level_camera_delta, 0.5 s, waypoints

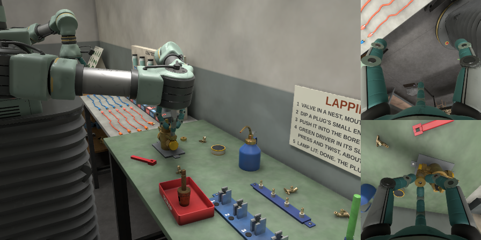R -37 359 988, 1 100 0, -20 1 98, 24, tips 0 -21 146, 16 10 146, -18 9 146. L -462 247 1295, 0 100 0, 43 0 -90, 142, tips 0 82 147, 71 -41 147, -71 -41 147. Base. Camera 468, -1 32 95, 100 3 0

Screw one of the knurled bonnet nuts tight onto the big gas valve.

R500495500499356501499t500501500i499500500m501499500 L500500500 B500500500
